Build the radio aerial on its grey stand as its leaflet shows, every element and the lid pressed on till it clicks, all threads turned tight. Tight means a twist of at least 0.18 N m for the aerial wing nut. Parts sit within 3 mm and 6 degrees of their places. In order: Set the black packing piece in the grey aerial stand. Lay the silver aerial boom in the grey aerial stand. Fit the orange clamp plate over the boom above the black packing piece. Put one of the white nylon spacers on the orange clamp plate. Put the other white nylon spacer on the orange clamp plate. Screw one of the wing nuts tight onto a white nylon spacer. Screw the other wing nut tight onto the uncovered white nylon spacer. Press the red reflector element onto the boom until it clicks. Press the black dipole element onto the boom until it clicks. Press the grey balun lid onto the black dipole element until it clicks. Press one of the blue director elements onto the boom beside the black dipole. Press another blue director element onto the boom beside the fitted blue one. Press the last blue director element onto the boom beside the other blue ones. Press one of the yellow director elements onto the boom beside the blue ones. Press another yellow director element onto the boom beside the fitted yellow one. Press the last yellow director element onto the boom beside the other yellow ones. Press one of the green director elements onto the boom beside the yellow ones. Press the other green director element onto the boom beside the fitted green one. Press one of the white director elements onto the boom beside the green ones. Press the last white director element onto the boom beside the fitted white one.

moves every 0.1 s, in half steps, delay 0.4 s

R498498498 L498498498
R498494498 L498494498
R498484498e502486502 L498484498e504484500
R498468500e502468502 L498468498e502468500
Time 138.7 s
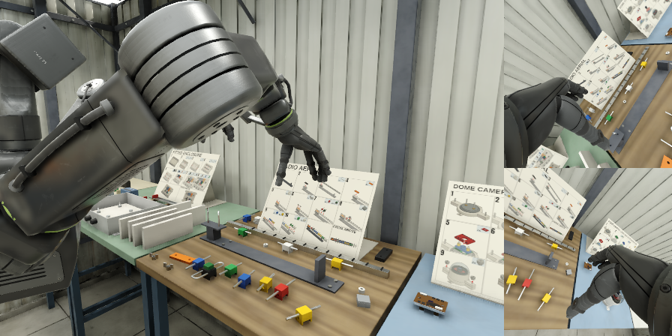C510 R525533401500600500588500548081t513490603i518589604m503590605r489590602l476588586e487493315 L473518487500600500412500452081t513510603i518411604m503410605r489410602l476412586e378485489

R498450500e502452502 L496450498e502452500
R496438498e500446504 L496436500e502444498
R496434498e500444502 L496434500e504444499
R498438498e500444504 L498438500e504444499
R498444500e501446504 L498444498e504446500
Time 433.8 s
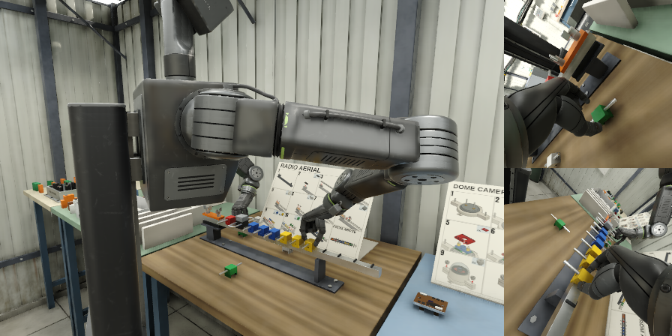C510 R543587444498600502424497565007t514529603i513558604m505538553r492536547l481535543e566515362 L491603521516598487566500575026t512488605i512434605m505464562r492466555l482467550e448510536

R498518500
R496508500
R496500500
R496494501
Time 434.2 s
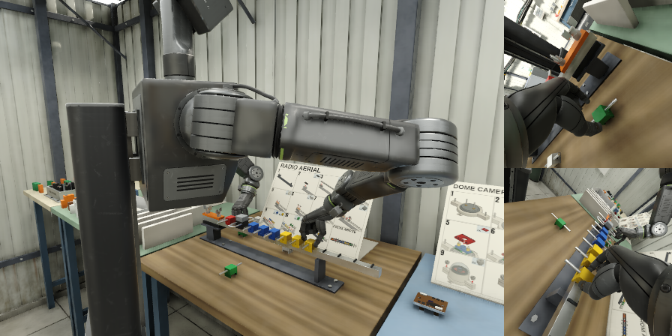C510 R543588444498600502424497565006t513530602i512559603m505538553r492536547l481535542e566516362 L491603520516598487566500575026t512488605i512434605m505464562r492466555l482467550e448510536

R496492500e501490504
R496490500e501490504
Re501492506
hold
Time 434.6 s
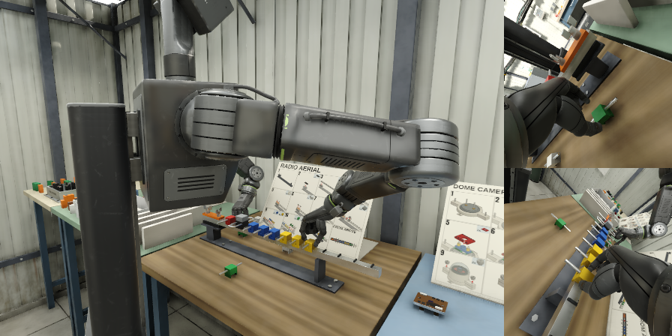C510 R543588444498600502424497565006t514530602i512560604m505538553r492536547l481535542e566515362 L491603521515598487566500575026t512488605i512434605m505464562r492466555l482467550e448511536

hold
R494494501t504530483i507464484 L498510498t500495500i500503500
R494494503t501511496i502487497 L498522498t500493500i500505500
Rt500499500i500501500 L498528498i500505500
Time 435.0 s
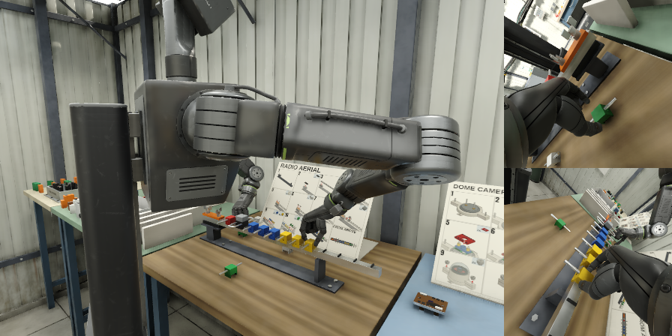C510 R543587444498600501424498565006t514530603i512560604m505538553r492536547l481535542e566514362 L491603521515598486566500575026t512488605i512434605m505464562r492466555l482467550e447510536

R496492501i500503500 L498524498t500495500i500505500e510522497
R496480500t500501499i500504500 L498514498t500495500i500505500
R496468500t500501499i500504500 Lt500495500i500505500
R498460500i500502500 Lt500495500i500505500
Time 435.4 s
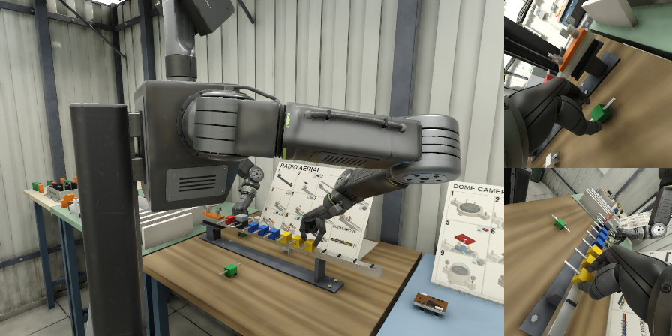C510 R542587444498600501424498565009t513527604i512558604m505538553r492536547l481535542e566514363 L491605521515598487566500575020t512483605i512437605m505464562r492466555l482467550e449512536

R498460498t500499499i500499500m500500501r500500501l500500501 Lt500495500i500505500
R500472498t499492501i500499501m500499505l500499503 Lt500498499i500502499
Ri500499501r500498505l501498505 Lt501492498i501509498m500500499r500500499l500500499
Rt499493502i500499501m500500505r500499503l501499503 Lt501485495i502515495m500500497r500500497l500500498
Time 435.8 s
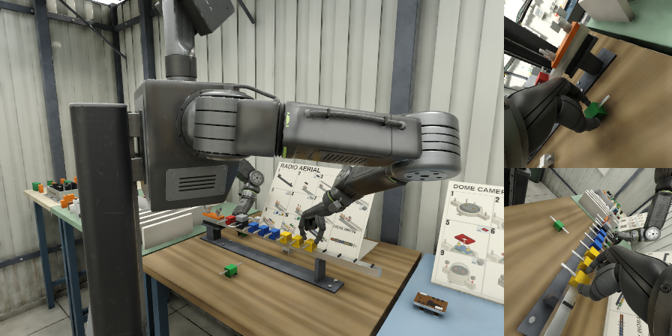C510 R542584444498600501424498565012t514526603i512563604m505538553r492536547l481535542e566512362 L491608521515598486566500575012t512478605i513442605m505464562r492466555l482467550e449514536

Rm500500505r500497504l501498503 Lt502482494i503518494l501500498
Rm500500505r500498503l501499502 Lt502482494m500500497l501500498
R499498496m500500502r500499503 Lt502482494i503518494m500500497r500500498l501499498
Rm500500502l500500502 Lr500500498e494510499
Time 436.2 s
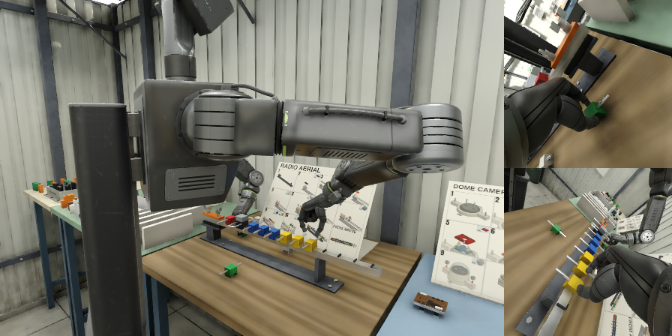C510 R542579444498600501424498565017t513520604i512562605m505537557r492535550l482534546e566510361 L491608521516598487566500575010t512476605i513444605m505464562r492466555l482467550e449514536

Lm500500497r500500498l500500498e488520499
Rr500501501 Le484528496
L498496498m500500498r500500498l500500498e484524496
R504496486500508500500 L502482496m500500498r500500498e484510498
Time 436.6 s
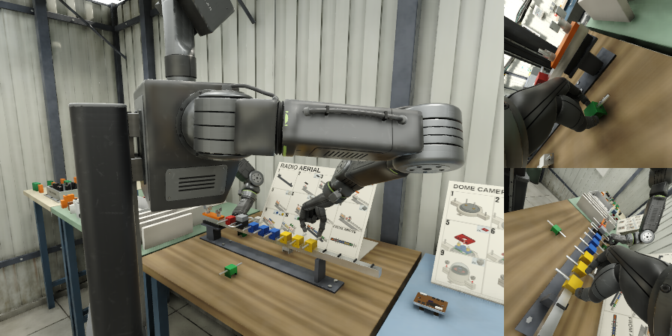C510 R542579444498600501424498565020t512517605i512561605m505537561r492533554l482533548e566510361 L491608521516598487566500575009t512475604i513444605m505463558r492466552l483467547e448514536

R512492471500516500500r500500501 L509464493500496500500
R524482451500528500500e496478437 L532444486500488500500
R534478434500538500500e492466420 L558432475500480500500m500499499r500499499l500499499
R545472417500548500500 L585422464500472500500
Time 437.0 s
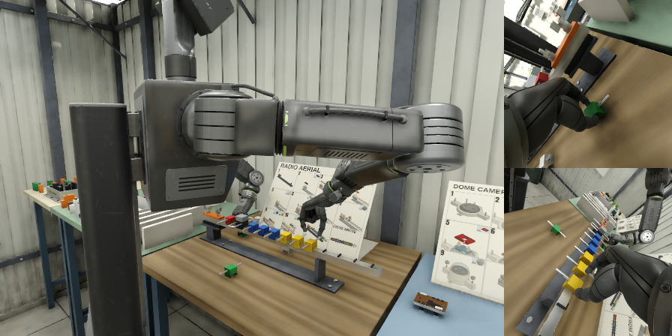C510 R542579444498600501424498565019t512517605i512561605m505536562r492534555l482533550e566510361 L491608521515598486566500575009t512475604i513444605m505463555r492467550l482467545e445518535

R550470405500556500500 L604414459500466500500
R555464396498560500500 L612408456500462500500
R556464392498564500500e447466376 L615408454500460498500m500500499r499499499l500499499
R558462392498564500500e437472377 L616412446500456498500
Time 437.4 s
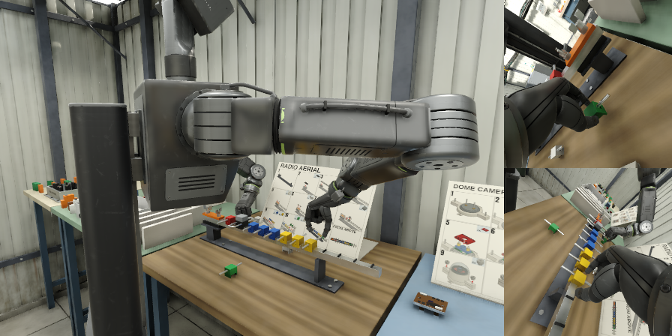C510 R547576436498600501437498578019t512517605i512561605m505536562r492534556l482533550e565505348 L497599519516598488560500580009t512475604i513444605m505463554r492466548l482466544e446515535

R558462392498566500500 L617420438500452498500
R555466396496562500500 L613438419498446500500
R553468402496558500500 L607456402498440498500e560488489
R545472415496550500500 L599476385498436498500e564488486
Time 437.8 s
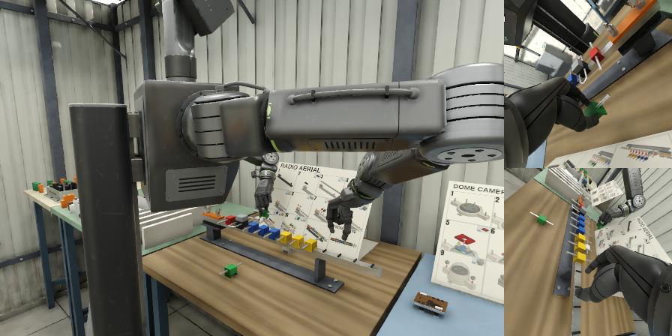C510 R557570419499600502469498595019t512517605i512561605m505536562r492534556l482533550e556499325 L517583511519598492540500592009t512475604i513444605m505462553r492465548l482465543e454512535

R539476430498544500500 L592488376500432498500e569480482
R529482447498532500500 L579500367500430498500e578478475
R521486462498522500500e473514476 L568506359500430498500e591462469
R511492479498512500500 L544510356499434496500e594450457
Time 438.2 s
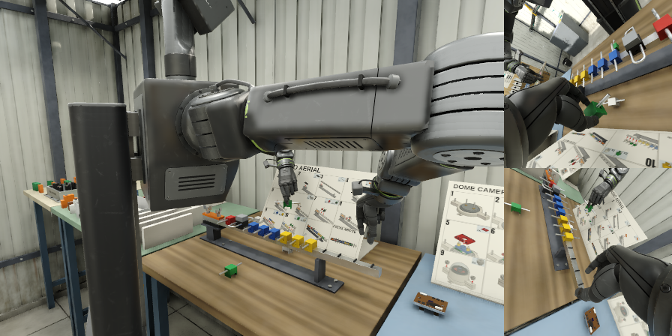C510 R566564401500600501505499600019t512517605i512561605m505536562r492534556l482533550e543500308 L537573497520598499509500600009t512475604i513444605m505462552r491465547l482464543e464509534

L522514360499440496500e588464455
Re502496502 L499518359498446498500e578508453
R496498500 L485522359498448498500
L482522369499450496500
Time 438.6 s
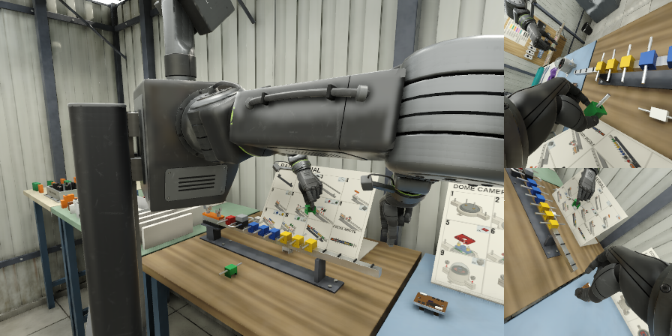C510 R571561392500600500524500597019t512517605i512561605m505536562r492534556l482533550e536503303 L551573475518598508467498595009t512475604i513444605m505462552r491465547l482464543e479503528

L484520385499454494500
L488522416499466496500
L492528449498480498500
L495524477498490498500
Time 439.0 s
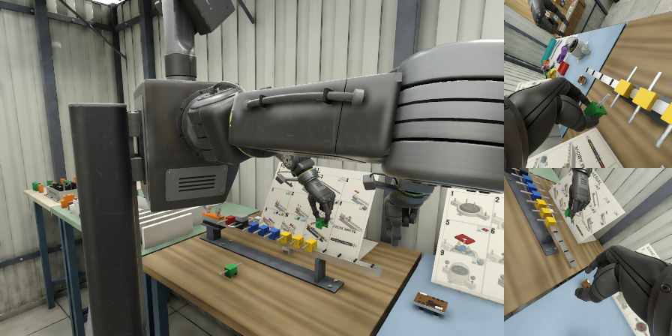C510 R572561391500600500525500597019t512517605i512561605m505536562r492534556l482533550e536502303 L551577451514598514439498579009t512475604i513444605m505462552r491465547l482464543e492508520

hold
L496506501
hold
hold
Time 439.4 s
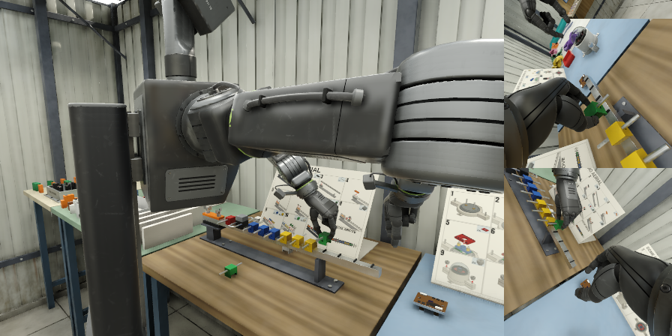C510 R572561391500600500525500597019t512517605i512561605m505536562r492534556l482533550e536502303 L550581437513598516425499566009t512475604i513444605m505462552r491465547l482464543e498518513

hold
hold
hold
hold
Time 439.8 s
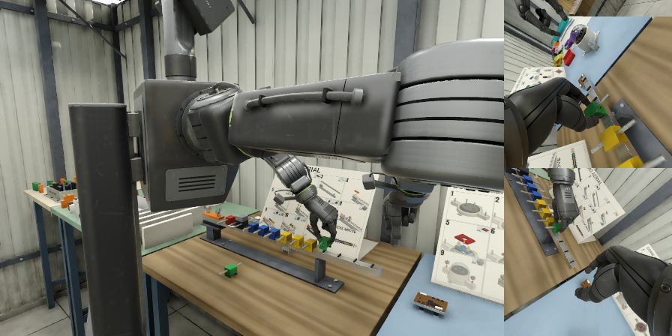C510 R572561391500600500525500597019t512517605i512561605m505536562r492534556l482533550e536502303 L549582437514598516424500565009t512475604i513444605m505462552r491465547l482464543e498519513

hold
R496498503 L496498503
R495498505
L496500503
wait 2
L498498502
hold
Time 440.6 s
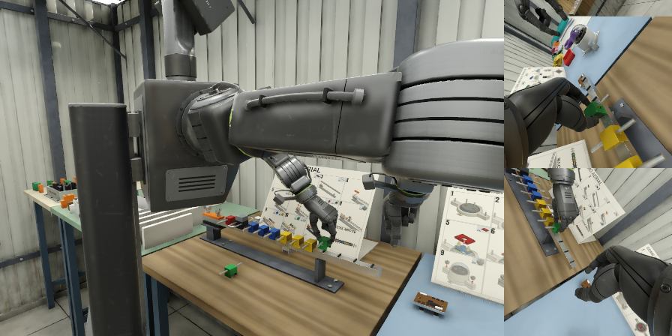C510 R571561392500600500525500597019t512517605i512561605m505536562r492534556l482533550e537502303 L549582437514598516424500565009t512475604i513444605m505462552r491465547l482464543e498519513

L498502502498502500500
L496510503496504498500
L495516505
L496518503
L498516504
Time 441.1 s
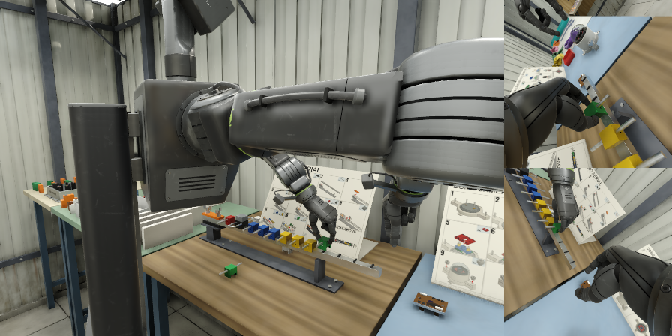C510 R571561392500600500525500597019t512517605i512561605m505536562r492534556l482533550e537502303 L549582437514598516424500565009t512475604i513444605m505462552r491465547l482464543e498519513

L498514502498500500500
L496510500
hold
L496502501
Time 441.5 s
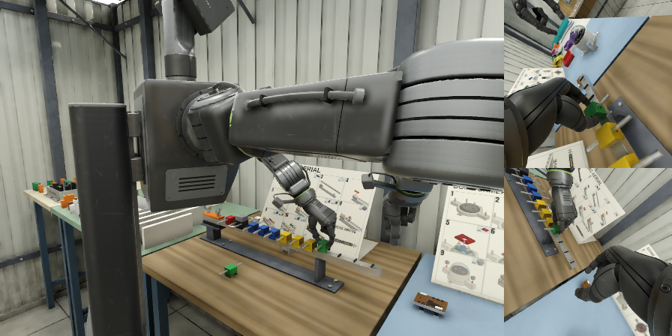C510 R571561392500600500525500597019t512517605i512561605m505536562r492534556l482533550e537502303 L549585438515598514425502567009t512475604i513444605m505462552r491465547l482464543e496522514

hold
hold
L494502503t504472488i505529487m500500501r500499500l500501501
L494504503t507460476i509540475
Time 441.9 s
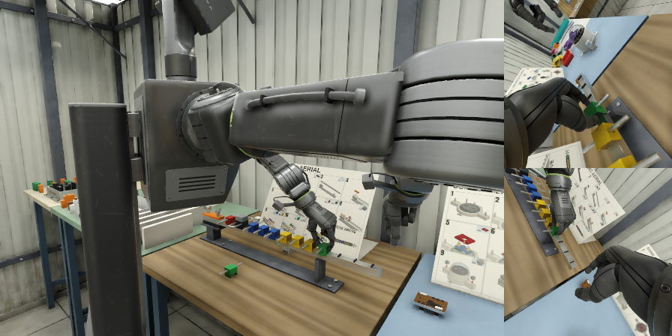C510 R572561392499600500525500597019t512517605i512561605m505536562r492534556l482533550e537502303 L549587437515598513425502567009t512475604i513444605m505462552r491465547l482464543e496523514

L494508503t507458473i509542472e502498498
L494514503i510543471l500500499
L496518503t507460475
L498524502t507462476i511545470m500500499
L500526502t507464477i511547470
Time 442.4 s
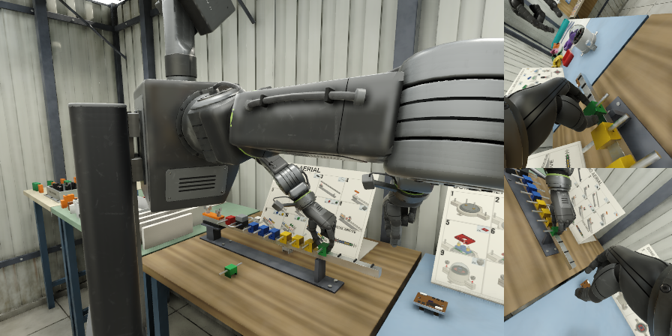C510 R571561392500600500525500597019t512517605i512561605m505536562r492534556l482533550e537502303 L549587438515598513425502567007t513472604i512443605m505462553r491464547l481465544e496523514

L500528502t507463475i510546473
L500528502
L500526502
L500516500
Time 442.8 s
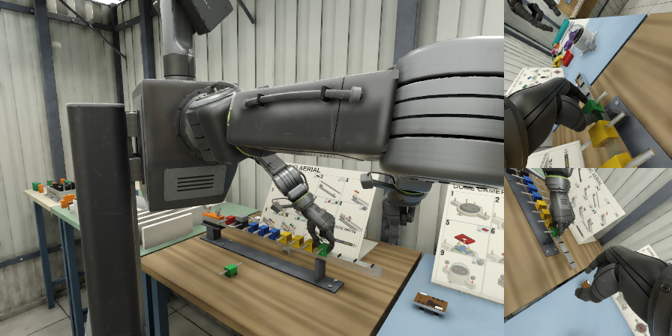C510 R571561392500600500525500597019t512517605i512561605m505536562r492534556l482533550e537502303 L548588438516598513425503567006t512470602i512440604m505462553r491464547l481465543e496523514

L500508498
L500500498
L500494498
L500492498
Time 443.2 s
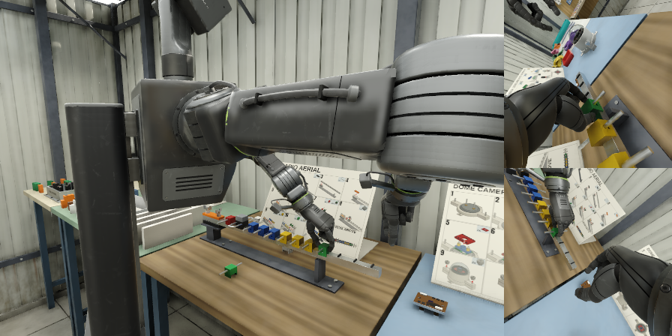C510 R571561392500600500525500597019t512517605i512561605m505536562r492534556l482533550e537502303 L548588438516598513425504566005t511468602i512439604m505462552r491464547l481465543e495524514

L500490498
hold
hold
hold
